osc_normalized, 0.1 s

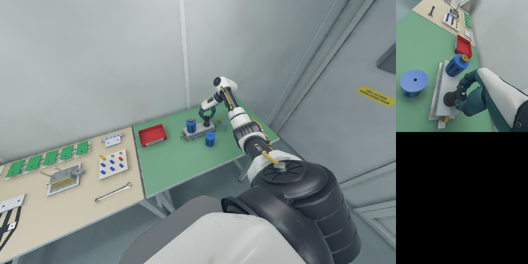R 522 -435 121, 0 0 -100, 53 85 0, 25, tips 14 27 124, 24 65 125, 6 68 125, -10 43 56, -22 42 51. Base. Head -34 50. Camera 55 -49 701, 53 -36 -77, -56 -83 0

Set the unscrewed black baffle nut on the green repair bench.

[0.000, 0.000, 0.000, 0.000, 0.000, 0.000, 0.80, -0.007, -0.025, 0.013, 0.000, 0.013, 0.006, 0.000, 0.013, 0.007, 0.000, 0.000, 0.000, 0.000, 0.000, 0.000, 0.000, 0.000, 0.000, 0.000, 0.000]
